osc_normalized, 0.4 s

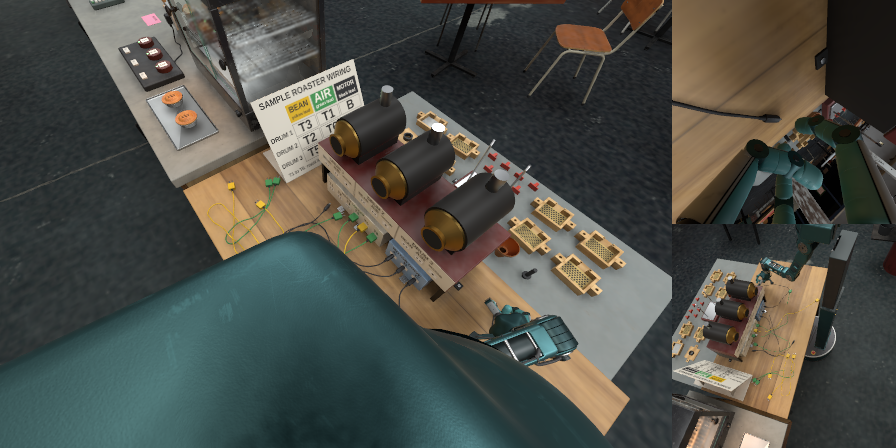R 544 -12 55, 52 42 -74, 58 47 67, 35, tips 0 29 106, 21 12 152, -20 12 152. Base. Head 61 60. Camera 62 58 852, 24 43 -87, 87 -49 0

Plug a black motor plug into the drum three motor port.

[0.057, -0.017, -0.004, 0.004, 0.001, 0.020, 0.54, 0.000, 0.000, 0.000, 0.000, 0.000, 0.000, 0.000, 0.000, 0.000, 0.000, 0.000, 0.000, 0.000, 0.000]
